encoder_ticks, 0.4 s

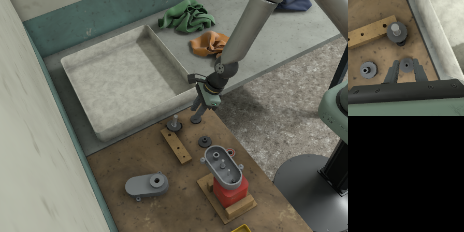R joints 61 42 25 119 31 -4 119, 479 -315 49, 47 -13 -88, -28 -96 0, 31. Torso joints 540. Camera 832 335 987, -23 -57 -79, -87 48 -9
2742,2523,2327,3398,2401,2003,3400,31,540

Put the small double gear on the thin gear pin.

2750,2541,2339,3398,2397,1981,3399,31,540
